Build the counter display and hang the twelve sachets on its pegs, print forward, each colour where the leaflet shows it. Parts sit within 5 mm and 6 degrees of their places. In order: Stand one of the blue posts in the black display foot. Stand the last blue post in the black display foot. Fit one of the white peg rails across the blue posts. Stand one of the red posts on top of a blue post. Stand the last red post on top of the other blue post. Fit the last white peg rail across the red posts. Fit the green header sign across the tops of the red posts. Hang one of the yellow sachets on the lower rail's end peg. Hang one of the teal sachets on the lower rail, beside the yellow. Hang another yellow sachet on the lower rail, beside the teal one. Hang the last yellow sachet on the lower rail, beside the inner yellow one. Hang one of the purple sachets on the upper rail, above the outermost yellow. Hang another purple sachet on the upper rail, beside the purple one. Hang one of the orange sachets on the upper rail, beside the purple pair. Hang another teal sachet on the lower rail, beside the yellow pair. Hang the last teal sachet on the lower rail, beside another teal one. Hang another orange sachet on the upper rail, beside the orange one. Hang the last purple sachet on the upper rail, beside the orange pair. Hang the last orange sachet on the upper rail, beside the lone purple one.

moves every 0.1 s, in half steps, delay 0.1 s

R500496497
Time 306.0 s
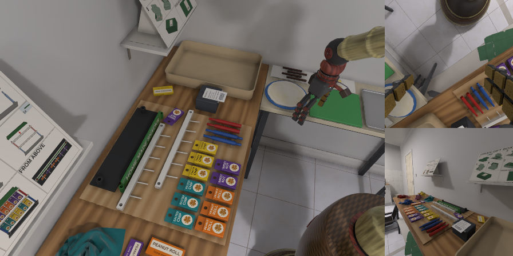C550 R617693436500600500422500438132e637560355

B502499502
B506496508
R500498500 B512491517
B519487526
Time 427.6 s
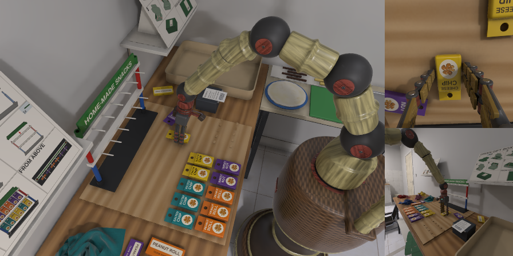C550 R494755458492600503470500405058e558605424

R502496500498500498500
R502498500498500496500
R502498500496500490500
R500498498494500486500
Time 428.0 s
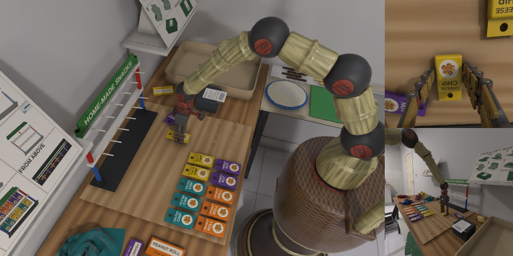C550 R494756458494600502470500405058e558605424

R498496500491500480500
R500498500493500478500
R502498500495498480500
R502498500498498484500
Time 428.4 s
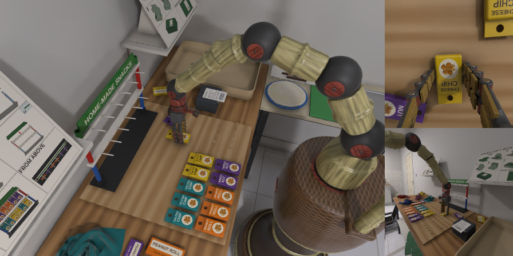C550 R493756458509600496470499405058e552611426

R502496500498500488500
hold
R502498500500500496500
hold
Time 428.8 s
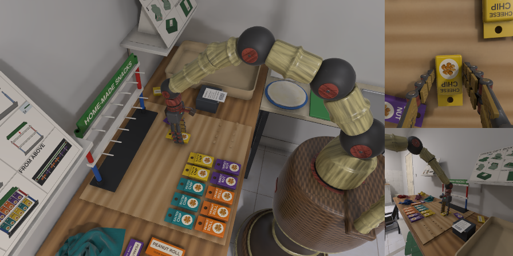C550 R493756458515599495470500404058e550613426

R502498498
hold
hold
R502496500500500502486
hold
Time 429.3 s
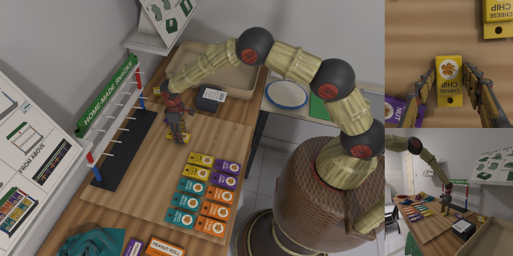C550 R493756458516599495471500404058e550614426

hold
hold
hold
hold
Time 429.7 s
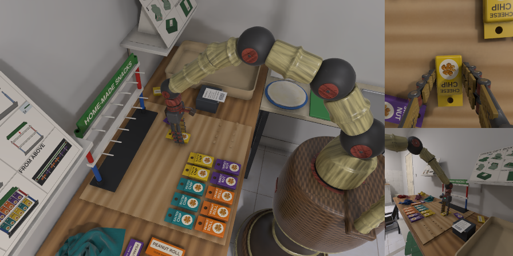C550 R493756458515599495471500404052e550613426

hold
hold
R502492498
R502482498
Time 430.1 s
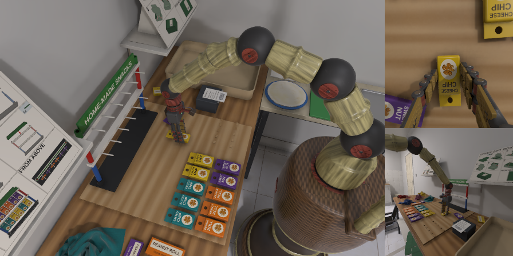C550 R493756458515599495471500404045e550613426

R500462500502500502500
R498442504502502508500
R494438506506502516500
R490452512509504524500
